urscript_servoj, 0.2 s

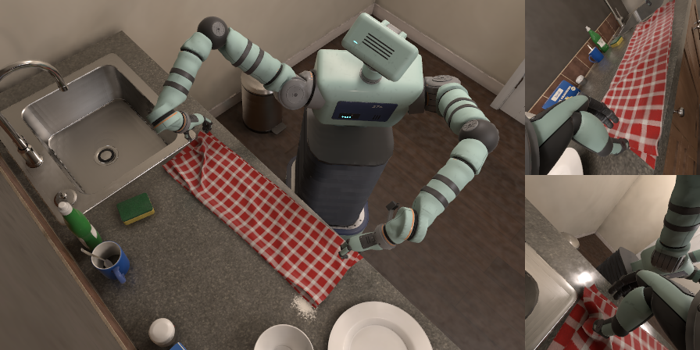R joints 51 135 -65 100 -84 130 -22, 229 -534 68, -1 1 -100, -69 73 2, 47, tips 12 10 104, 18 69 105, 3 69 105. L joints 133 32 -122 67 -23 49 116, 599 -57 68, -2 -3 -100, -24 97 -3, 29, tips 13 -19 105, 18 -60 105, 3 -60 105. Torso joints 156. Camera 1025 -306 1159, -51 -1 -86, -5 100 2
servoj([0.8863, 2.3648, -1.1362, 1.7451, -1.4575, 2.2676, -0.3816]) # right
rq_move(107) # right
set_thumb([0.012, 0.010, 0.104]) # right
set_index([0.018, 0.069, 0.105]) # right
set_middle([0.003, 0.069, 0.105]) # right
servoj([2.3287, 0.5559, -2.1218, 1.1734, -0.3945, 0.8500, 2.0246]) # left
rq_move(164) # left
set_thumb([0.013, -0.019, 0.105]) # left
set_index([0.018, -0.060, 0.105]) # left
set_middle([0.003, -0.060, 0.105]) # left
set_torso([0.156])

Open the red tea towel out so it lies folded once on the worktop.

servoj([0.8858, 2.3595, -1.1914, 1.7598, -1.4440, 2.2068, -0.3792]) # right
rq_move(106) # right
servoj([2.3543, 0.6549, -2.1502, 1.4034, -0.3217, 0.6162, 2.1838]) # left
rq_move(162) # left
set_index([0.018, -0.059, 0.105]) # left
set_middle([0.003, -0.061, 0.106]) # left
